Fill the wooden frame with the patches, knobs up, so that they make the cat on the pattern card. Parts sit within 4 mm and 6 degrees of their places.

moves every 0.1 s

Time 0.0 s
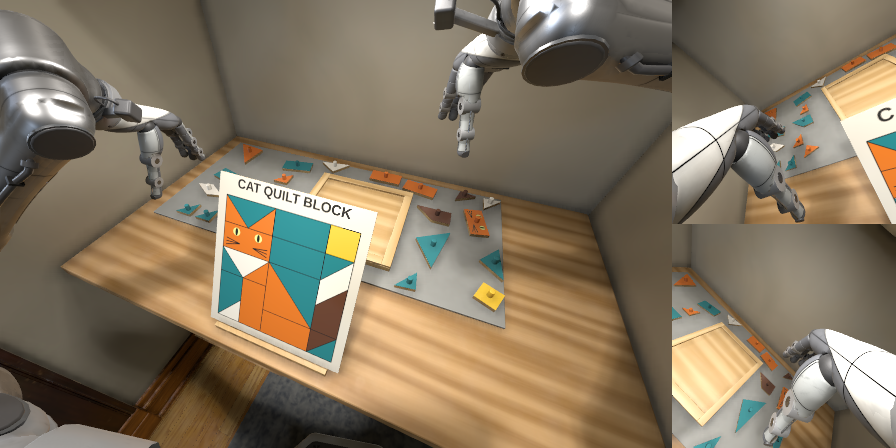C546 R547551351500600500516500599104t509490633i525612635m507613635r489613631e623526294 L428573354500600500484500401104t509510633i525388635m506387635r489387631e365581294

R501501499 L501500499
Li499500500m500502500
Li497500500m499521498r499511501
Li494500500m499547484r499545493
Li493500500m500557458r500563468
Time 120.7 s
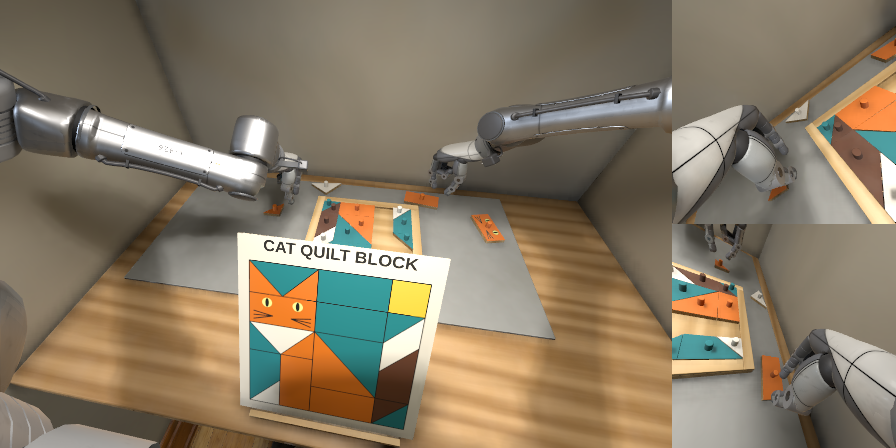C546 R570613393500600500433500574011t515531634i516570636m507547580r489543571e611521302 L473614386500600499481499402011t515469634i516430635m507453580r489457571e391533324

B500499500
B501491500
B502478499
B502470499
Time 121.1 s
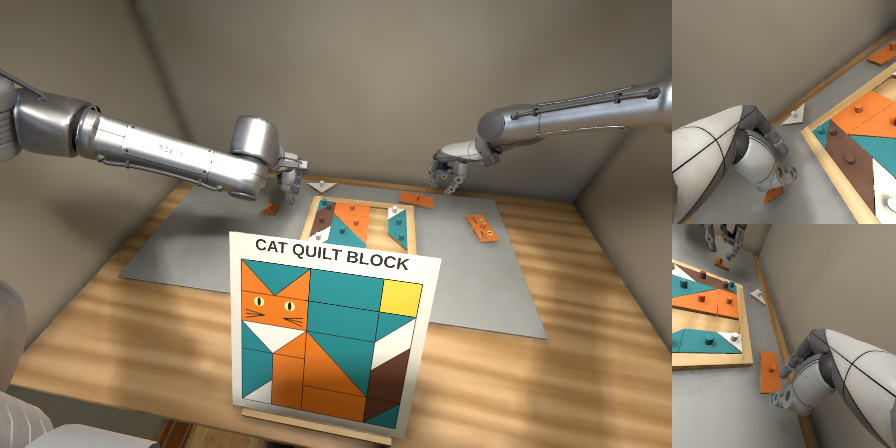C546 R571613393501600500433500574011t515531634i516570636m507547580r489543571e611521302 L474614386500600499481499402011t515469634i516430635m507453580r489457571e391533324

R506502498 L506499498 B502472499
B501484499
hold
hold
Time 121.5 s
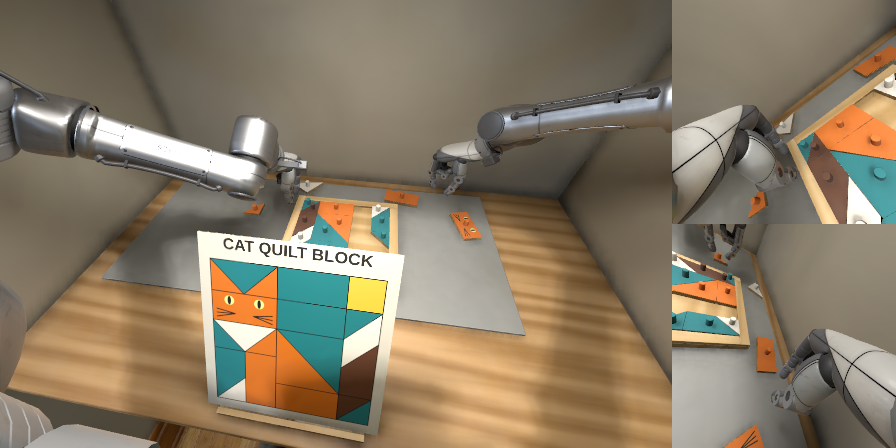C546 R569613393500600500433500574011t515531634i516570636m507547580r489543571e610521302 L472613386500600500481499402011t515469634i516430635m507453580r489457571e390533324

hold
hold
hold
hold
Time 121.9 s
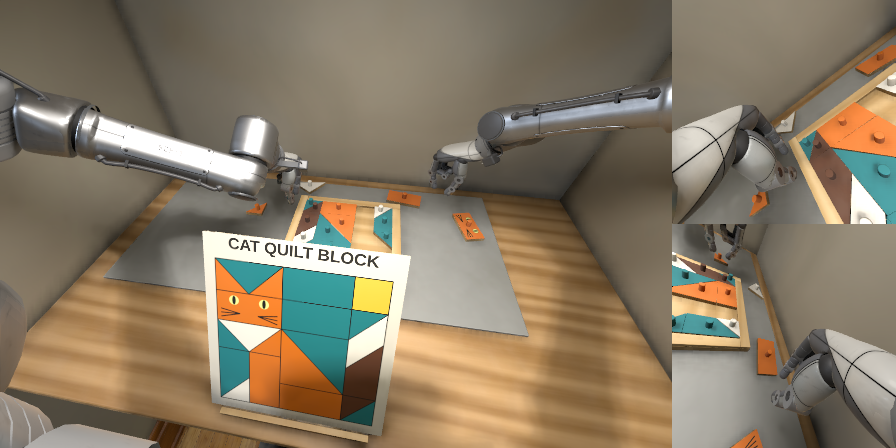C546 R570613393500600500433500574011t515531634i516570636m507546580r489543571e611521302 L473613386500600499481499402011t515469634i516430635m507453580r489457571e391533324

hold
hold
hold
R492502504 L494501500500494500500
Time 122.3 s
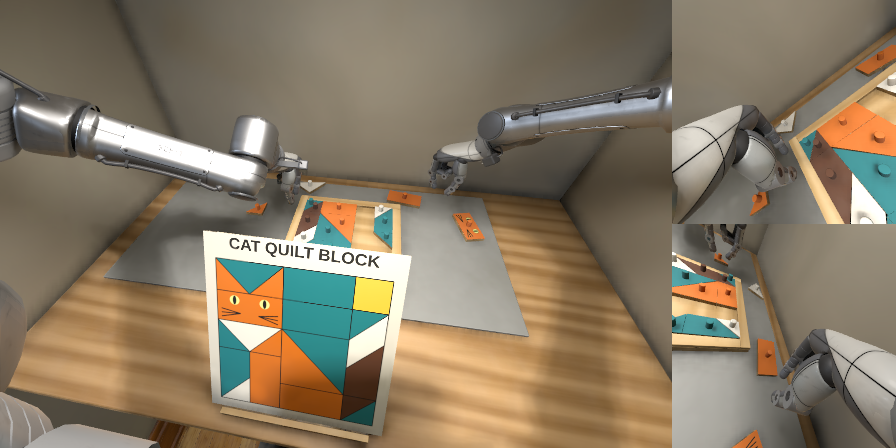C546 R570613393500600500433500574011t515531634i516570636m507546580r489543571e611521302 L472613386500600499482499402011t515469634i516430635m507453580r489457571e391533324

R482503510 L487501500501486500500
R469505518500501500500 L476503501501475500500
R460508524500502500500 L468504503500466500500e502502502
R465513520 L464504503500462500500e507498504
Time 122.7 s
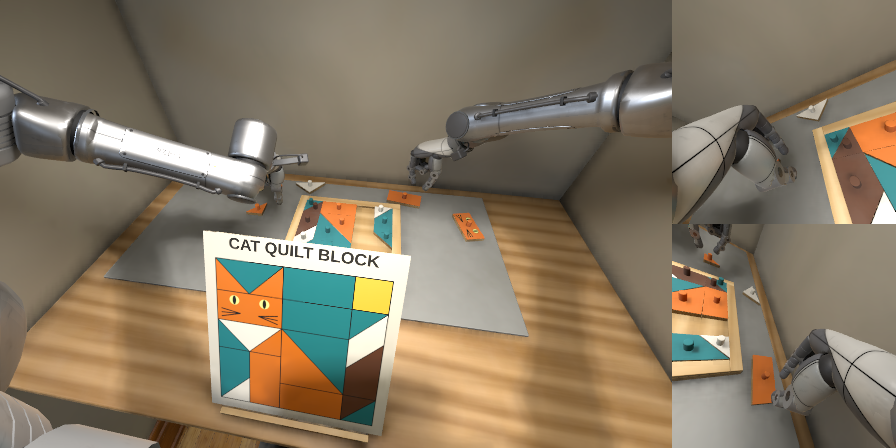C546 R556616402500600499434501575011t515531634i516570636m507547580r489543571e601525309 L461614387501600500523500403011t515469634i516430635m507453580r489457571e391534324

R477516513501501500500 L464503503500461501500
R490511505 L465503502500462502500
L468504502500465502500
L475510501500472501500
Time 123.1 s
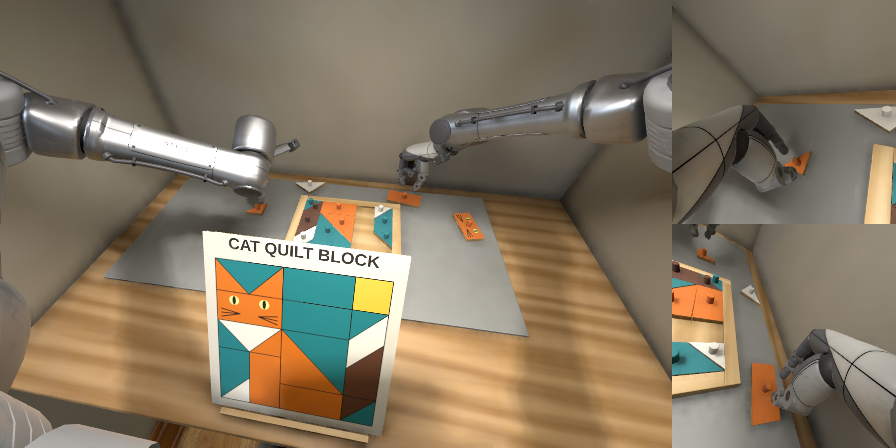C546 R552620404500600500434500575011t515531634i516570636m507547580r489543571e595529313 L446616389501600500570500428011t515469634i516430635m507453580r489457571e392535325

L484515501500482501500
L492511500500491501500e509503506
Le507498504
hold
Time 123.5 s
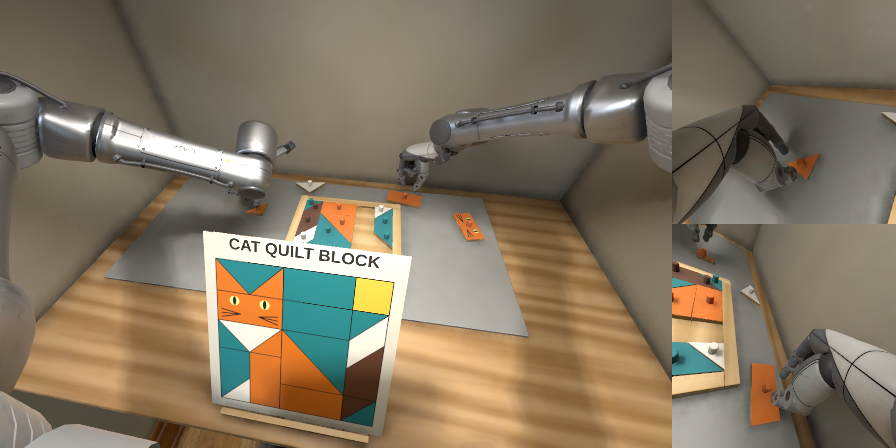C546 R552620404500600500434500575011t515531634i516570636m507547580r489543571e595529313 L443620389500600500578500437011t515469634i516430635m507453580r489457571e394536326

hold
hold
hold
R501501499
R502500499 L501500499
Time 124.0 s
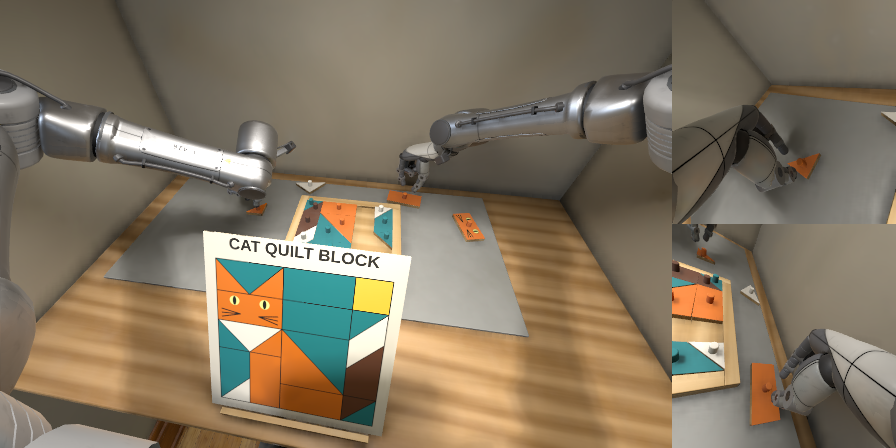C546 R552620405500600500434500575011t515531634i516570636m507547580r489543571e595529313 L443620389500600500578500437011t515469634i516430635m507453580r489457571e394536326

R502500499
hold
hold
hold
R496507495
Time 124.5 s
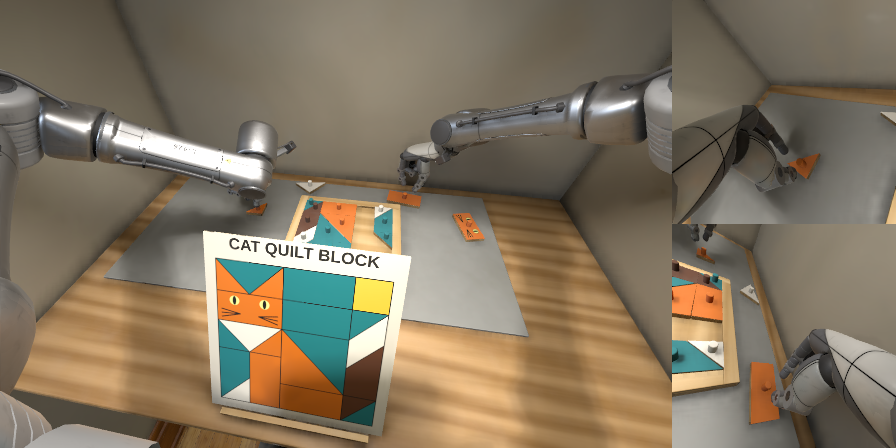C546 R552620405500600500434500575011t515531634i516570636m507547580r489543571e595529313 L443620389500600500578500437011t515469634i516430635m507453580r489457571e394536326

R493513492t500502500i500496500e492502504
R495515494t501505500i501493500
R498512497t501505500i501493500
R501509498t501505500i501493500
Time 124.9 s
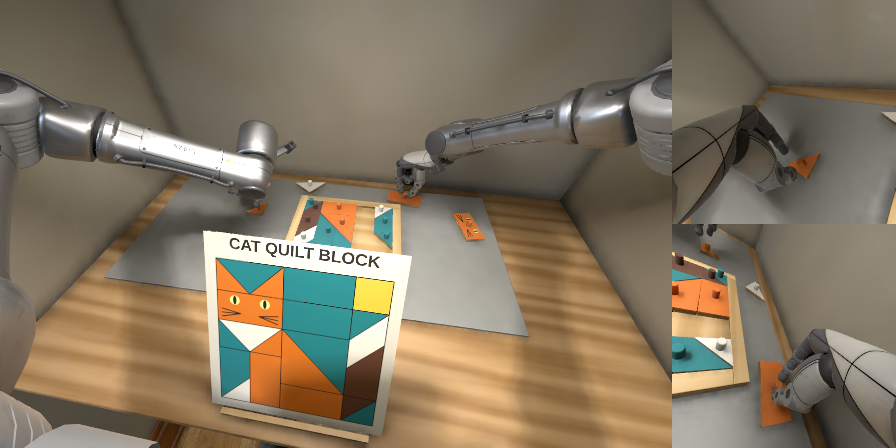C546 R551625403500600500434500575004t516535634i517564636m507547580r489543571e593530314 L444620389500600500578500437011t515469634i516430635m507453580r489457571e394536326

R501504499t501505500i501493500
R500502499t500501500i500496499
Rt500504498i501493497m500500499
R500501498t501509497i502489496m500500497r500500497
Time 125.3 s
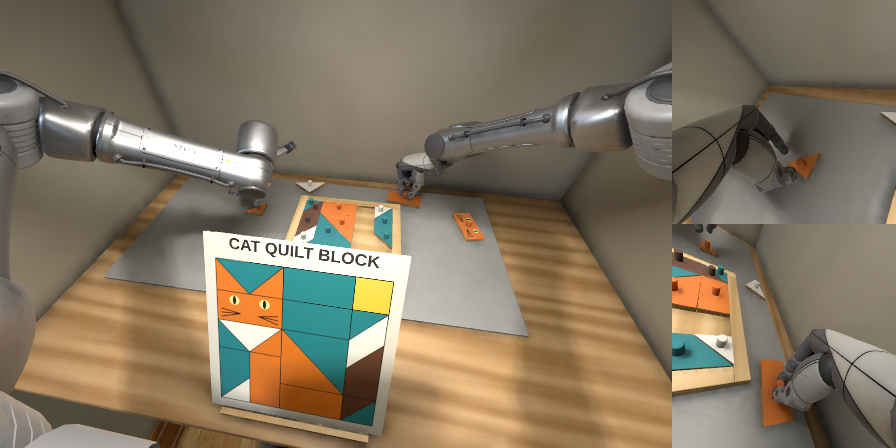C546 R551627403500600500434500575002t516536635i517561636m507547580r489543571e593531314 L443620389500600500578500437011t515469634i516430635m507453580r489457571e394536326

Rt501510497i502491497m500500496
Rt501510497i501491497r500500497
R500499498t501510497i501491497m500500497r500500497
R500493498t501509497m500500497r500500497
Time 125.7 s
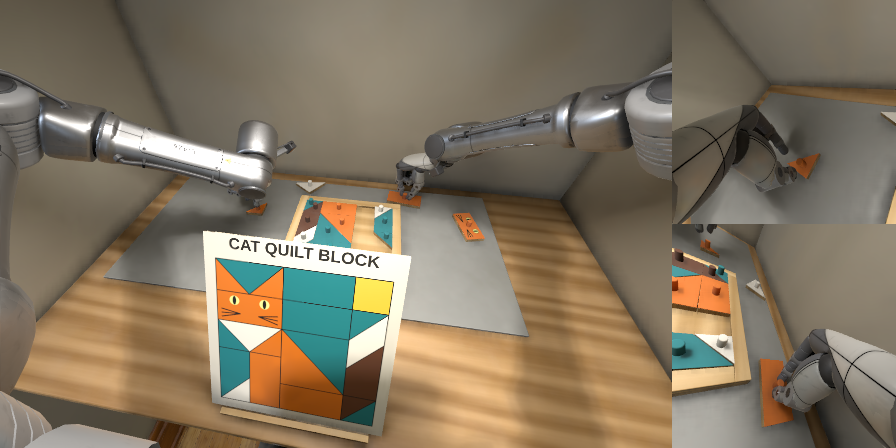C546 R550626403500600500434500575000t516537634i517560636m507547576r489544567e593531314 L443620389500600500578500437011t515469634i516430635m507453580r489457571e394536326

R500485498
R497477496500494500500t501509498m500500497r500501497
R493473492500487500500
R486477487500476500500t501509498m500500497r500501497e512516498
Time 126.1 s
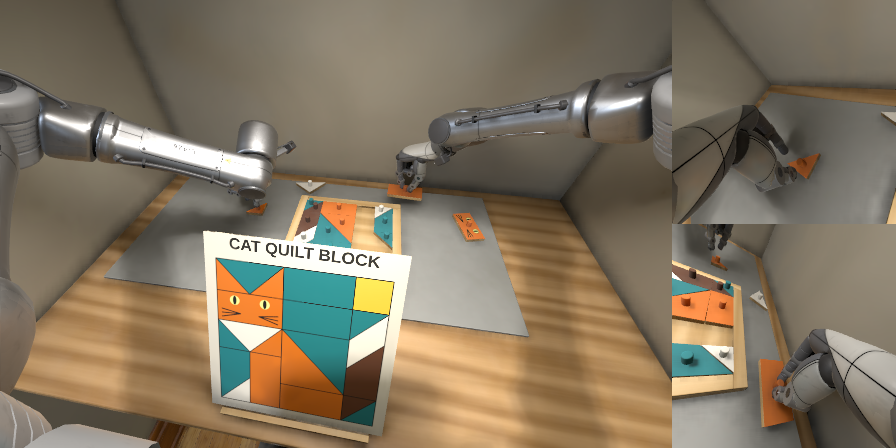C546 R549617402500600500427500569000t516537634i517560636m507547572r489544563e597529312 L443620389500600500578500437011t515469634i516430635m507453580r489457571e394536326

R480483482500466500500e506526502
R476491479499460500500t501509497m500500497r500501498e494532508
R475498479499458500500e481531511
R474501478499458501500e470527515
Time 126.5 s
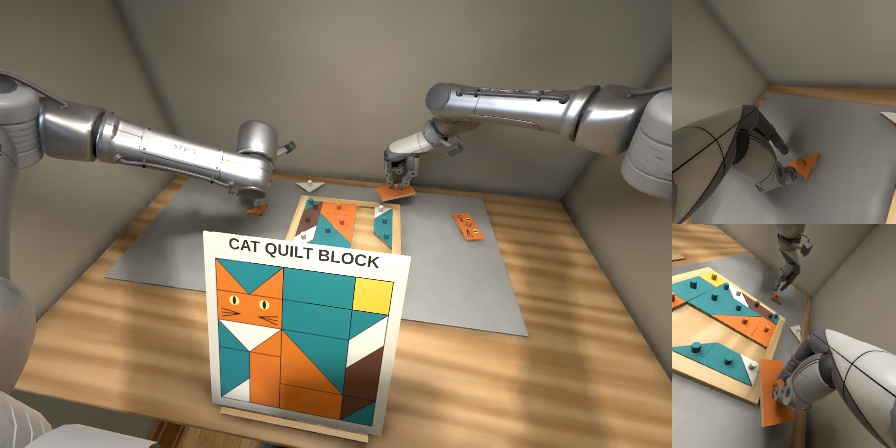C546 R539613394501600501402501520000t516537634i517560636m507547569r489545561e596539314 L443620389500600500578500437011t515469634i516430635m507453580r489457571e394536326

R474501477499459501500t501509498m500501499r500501499e464523516
R474500478499459500500e456519514
R474501477499458500500e448515515
R474501478499460500500e445510512
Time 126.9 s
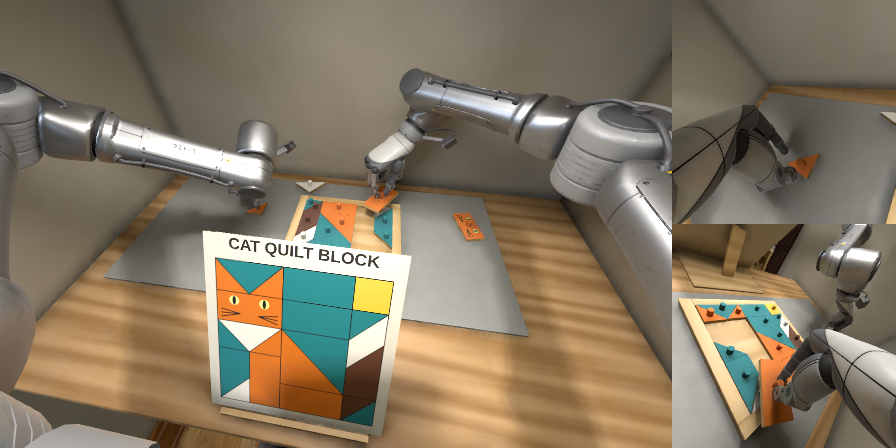C546 R528612385500600501409500459001t516537635i517560636m507548568r489546560e581546320 L443620389500600500578500437011t515469634i516430635m507453580r489457571e394536326

R476502479499463499500
R482505483499471499500 L501500499
R489508487499481500500
R496506492499490500500
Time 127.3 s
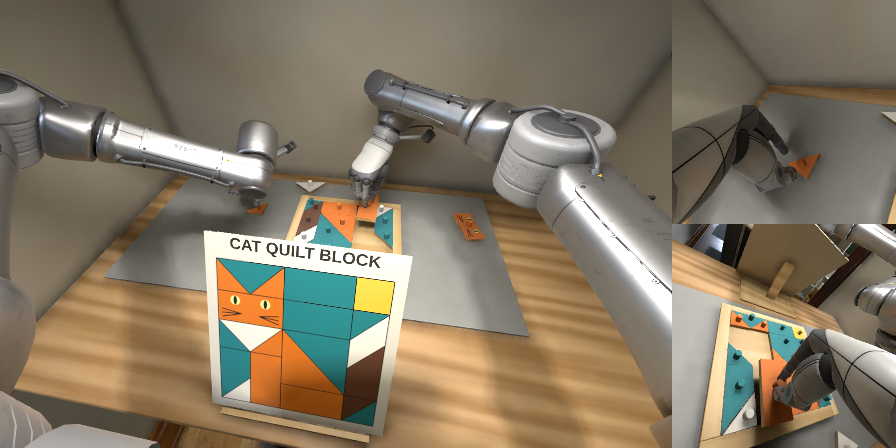C546 R520614379499600500434500425001t516537635i517560636m507548568r489546560e567549322 L444620389500600500578500437011t515469634i516430635m507453580r489457571e395536326

hold
hold
hold
hold
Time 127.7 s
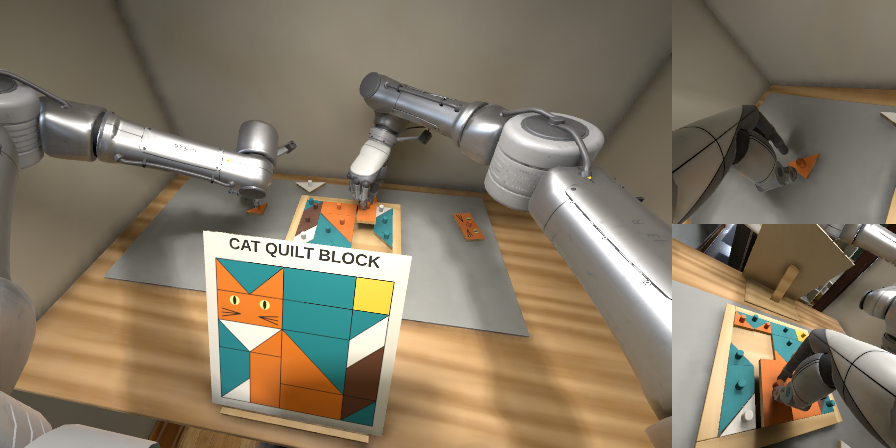C546 R520614379500600499436499423001t516537635i517560636m507548568r489546560e565550322 L444620389500600500578500437011t515469634i516430635m507453580r489457571e394536326

hold
R501501497
hold
hold
hold
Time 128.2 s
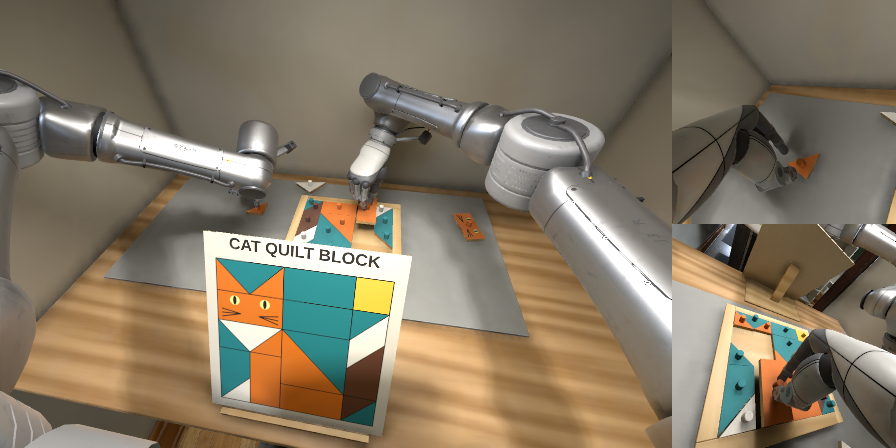C546 R519615379500600499436499423001t516537635i517560636m507548568r489546560e565550322 L444620389500600500578500437011t515469634i516430635m507453580r489457571e394536326

R499506497501501500500 L504507502
R498512497 L506514505t500498500i500502500
R499514498501501499500 L505516504t501495500i500505500
R500513498 L503513501t501495500
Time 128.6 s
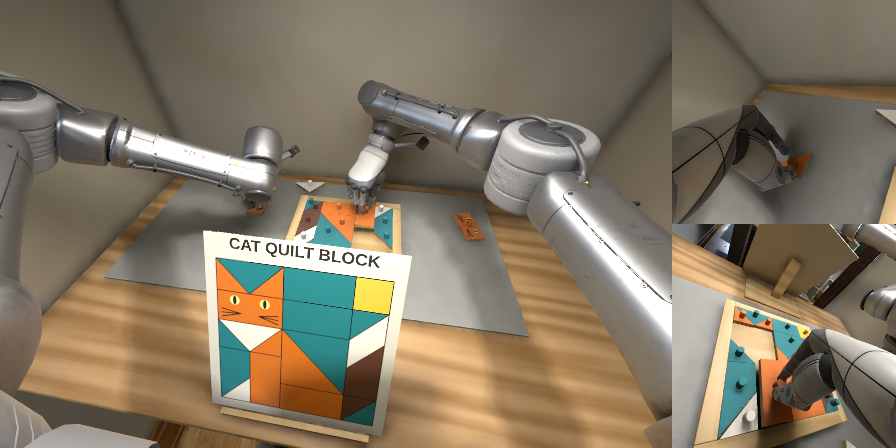C546 R519619378500600500435501424001t516537635i517560636m507548568r489546560e565552322 L445624391500600500578500437008t516467634i516432636m507453580r489457571e396540328

R500510497 L501508499500500500500t501495500i501505500
R501507497 L500503498t501496500i501505500
Rt501510497m500501499 Lt501496500i501505500
L501501499t500499499i500502499
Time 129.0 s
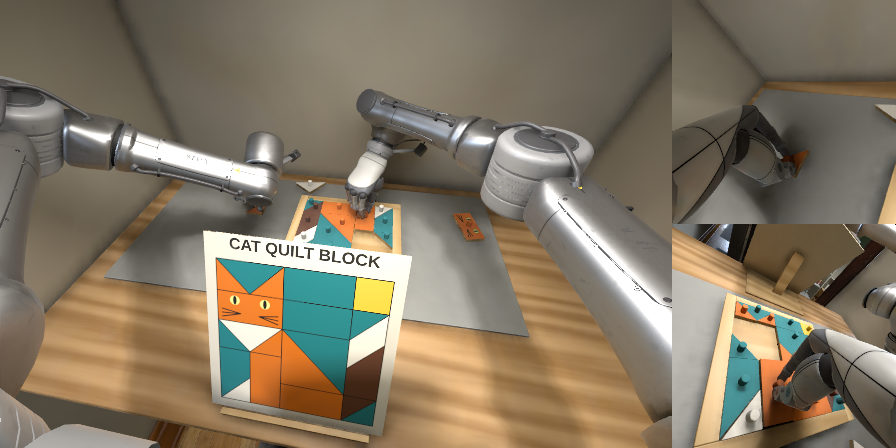C546 R519622378501600501435501424001t516537635i517560636m507548568r489546560e565554322 L445627391500600500578500437002t516463635i517437636m507453580r489457571e397541328

Lt501494498i501505498m500500499r500500498
Lt501491497i501508497m500500496r500500497
Lt501491497r500500497
R501501499 Lt501492498m500500496r500500497
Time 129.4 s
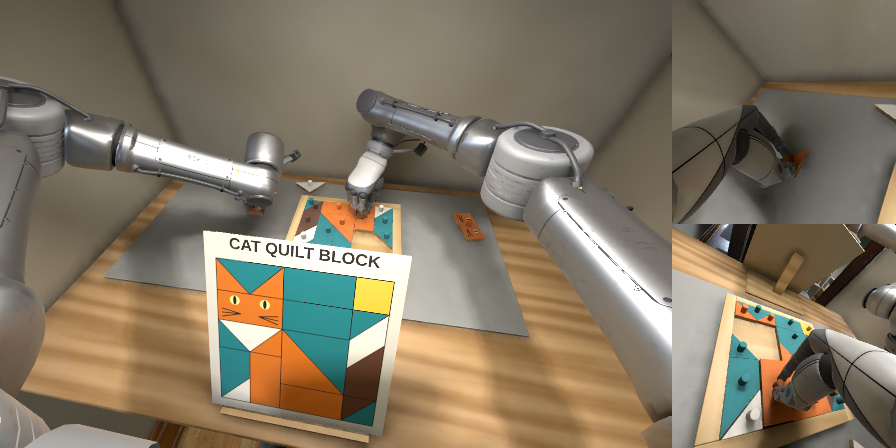C546 R519622378501600501435501424001t516537634i517561636m507549567r489546560e565554322 L445627391500600500578500437000t517462634i517438635m507453577r489457569e397541328

Lt500492498m500500497r500500497
R500501499 Lt500492498m500500497r500500497
R500501499t500507498i501493498 Lt500492498m500500497r500500497
R500502498t500502499i500498499
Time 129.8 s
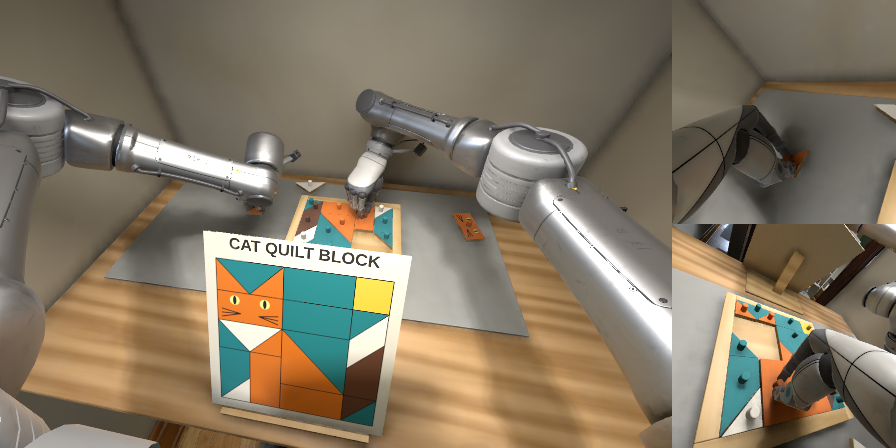C546 R519622379501600501435501424001t516537634i517561636m507549567r489546560e563554322 L445627391500600500578500437000t517462634i517438635m507453573r489457565e397541328

R501502498t500499500i500500499 L500499499t500492498m500500497r500499497
Ri500501500 L500493499
Rt500499500 L502486498500501500500t500492498m500500497r500499498
Rt500499500i500501500 L506477497500506500500
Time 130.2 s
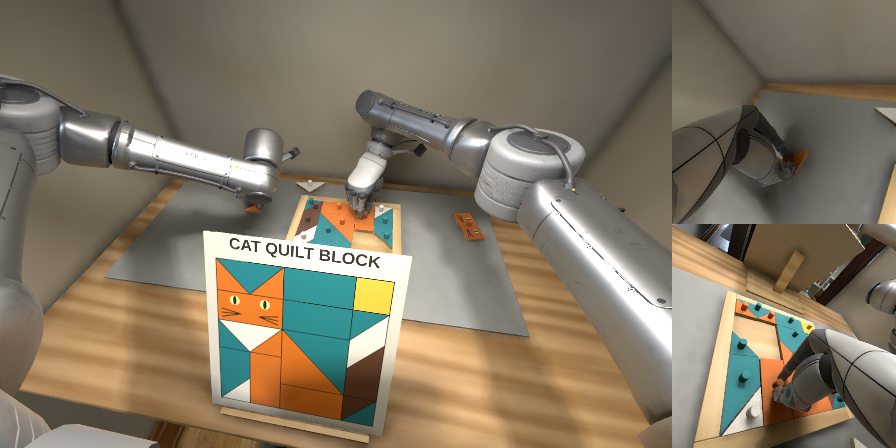C546 R519623379501600501435501424004t516536634i517562636m507549567r489546560e563555322 L446624391500600500577500436000t517462634i517438635m507453570r489456562e396539328

R501499497t500497500i500503500 L511470495500514500500t500492497m500499498r500499499
R501493497t499494500i499508499m500498503r500499503 L519463491500525500500e491475490
R503486497t499495500m500500505r500499506e498489501 L527457488500534500500
R513483496500500501500t500498500i499504500m500499508r500499506 L531454487500539500500t500492498r500499499
